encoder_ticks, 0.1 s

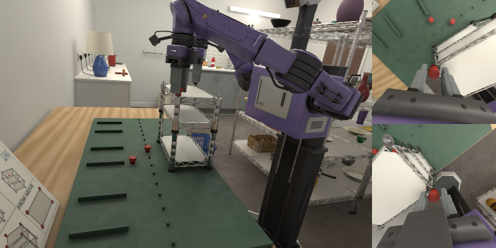R joints 155 30 49 103 -8 -100 114, 433 -130 293, 0 0 -100, -55 -83 0, 34. L joints 108 13 98 53 -27 -142 -131, 594 95 291, 0 0 -100, -75 -66 0, 34. Torso joints 672. Base. Camera 838 724 407, -39 -87 -32, -92 37 10
3808,2387,2609,3218,1960,906,3340,34,3280,2197,3161,2650,1743,427,559,34,672,0,0,2048

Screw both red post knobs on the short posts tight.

3719,2442,2719,3219,1914,833,3039,34,3337,2199,3046,2648,1782,515,860,34,672,0,0,2048
